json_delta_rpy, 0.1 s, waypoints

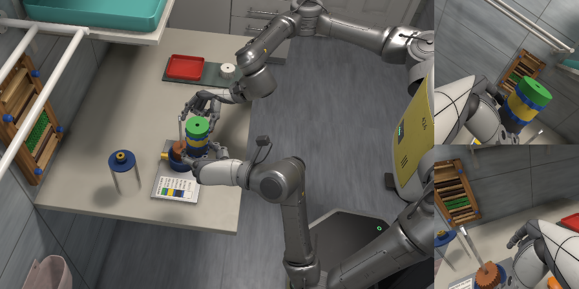R 703 -7 139, 35 61 -71, 86 -51 -2, 50, tips 11 6 134, 16 96 136, 7 47 80, -11 43 72. L 650 164 252, 53 -76 -38, -81 -58 2, 33, tips 13 -16 134, 16 -82 135, 7 -49 68, -11 -47 60. Camera 500 747 1033, 11 -61 -79, -98 -21 3

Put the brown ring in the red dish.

{"right": {"position": {"x": 20.2, "y": 34.7, "z": -39.9}, "rotation": {"roll": 0.1, "pitch": -0.2, "yaw": -0.1}, "thumb": {"thumb_x": -0.4, "thumb_y": 0.1, "thumb_z": 0.0}, "index": {"index_x": 0.0, "index_y": 0.2, "index_z": 0.0}, "middle": {"middle_x": 0.0, "middle_y": 0.0, "middle_z": 0.1}, "ring": {"ring_x": 0.0, "ring_y": 0.0, "ring_z": -0.3}}, "left": {"position": {"x": -2.2, "y": 3.4, "z": 0.0}, "rotation": {"roll": -0.3, "pitch": -0.1, "yaw": -0.3}, "grip": 0.17, "thumb": {"thumb_x": -1.0, "thumb_y": -23.0, "thumb_z": -4.0}, "index": {"index_x": 2.5, "index_y": 21.2, "index_z": -4.3}, "middle": {"middle_x": 0.0, "middle_y": 0.8, "middle_z": 0.6}, "ring": {"ring_x": 0.0, "ring_y": 0.8, "ring_z": 0.6}}}
